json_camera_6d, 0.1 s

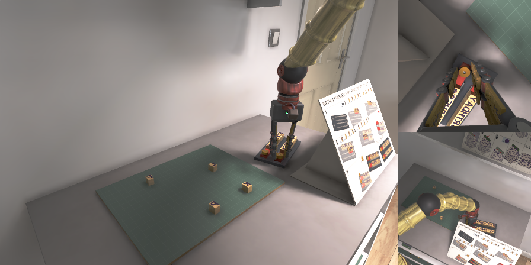R 281 66 827, 1 91 41, -100 -2 6, 31. Base. Camera 445, -1 -91 -40
{"arm": {"position": [0.281, 0.066, 0.827], "rotation": [-0.068, 0.407, -0.911, -0.998, -0.022, 0.065], "gripper": 0.031}, "base": [0.000, 0.000, 0.000]}

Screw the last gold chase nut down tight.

{"arm": {"position": [0.281, 0.066, 0.827], "rotation": [0.424, 0.366, -0.828, -0.906, 0.176, -0.386], "gripper": 0.031}, "base": [0.000, 0.000, 0.000]}
